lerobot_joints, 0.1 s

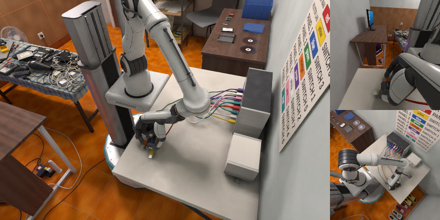R joints 34 17 113 -67 103 157, 288 -372 26, -16 -50 -85, -95 30 0, 8, tips 25 46 155, 25 88 157, 9 62 105, -14 57 94, -31 55 85. Torso joints 418. Base. Camera 557 -735 698, -29 62 -73, 93 37 -5
{"j1.pos": 33.6, "j2.pos": 17.4, "j3.pos": 112.9, "j4.pos": -66.9, "j5.pos": 102.6, "j6.pos": 156.9, "grip.pos": 6, "thumb_x.pos": 24.6, "thumb_y.pos": 45.8, "thumb_z.pos": 154.8, "index_x.pos": 25.1, "index_y.pos": 87.7, "index_z.pos": 156.6, "middle_x.pos": 8.9, "middle_y.pos": 61.7, "middle_z.pos": 105.2, "ring_x.pos": -13.9, "ring_y.pos": 56.8, "ring_z.pos": 93.7, "little_x.pos": -30.6, "little_y.pos": 55.1, "little_z.pos": 84.8, "t1.pos": 418.3, "forward.pos": 0.0, "left.pos": 0.0, "turn_left.pos": 0.0}

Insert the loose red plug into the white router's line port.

{"j1.pos": 31.2, "j2.pos": 15.2, "j3.pos": 115.5, "j4.pos": -65.1, "j5.pos": 104.0, "j6.pos": 158.6, "grip.pos": 6, "thumb_x.pos": 24.6, "thumb_y.pos": 45.1, "thumb_z.pos": 154.2, "index_x.pos": 25.0, "index_y.pos": 87.3, "index_z.pos": 156.5, "middle_x.pos": 8.8, "middle_y.pos": 61.8, "middle_z.pos": 104.7, "ring_x.pos": -13.9, "ring_y.pos": 56.7, "ring_z.pos": 93.6, "little_x.pos": -30.3, "little_y.pos": 55.1, "little_z.pos": 84.8, "t1.pos": 418.3, "forward.pos": 0.2, "left.pos": 0.0, "turn_left.pos": 0.0}
